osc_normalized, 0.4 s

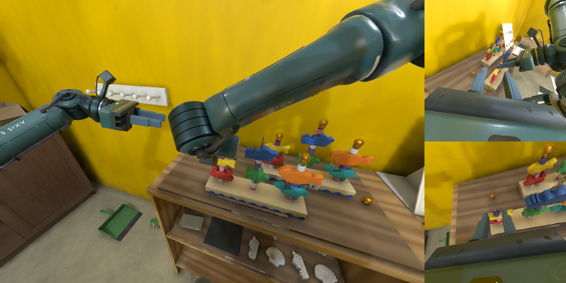R 446 -45 180, 69 -28 -67, -38 -93 0, 27. L 497 126 256, 1 -97 -23, -100 -2 4, 36. Base. Camera 119 -4 409, 86 -4 -52, -5 -100 0

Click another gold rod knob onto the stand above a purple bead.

[-0.207, 0.029, 0.415, 0.076, 0.016, 0.319, 0.50, 0.175, -0.399, -0.328, 0.525, 0.326, 0.266, 0.34, 0.000, 0.000, 0.000]
